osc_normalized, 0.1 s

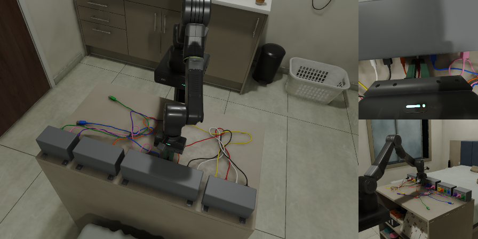R 696 137 894, 18 0 -98, 0 -100 0, 11. Base. Camera 1232 287 1739, -66 -15 -74, -30 95 7

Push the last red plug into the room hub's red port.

[0.022, 0.000, 0.001, 0.000, 0.000, 0.000, 1.00, 0.000, 0.000, 0.000]
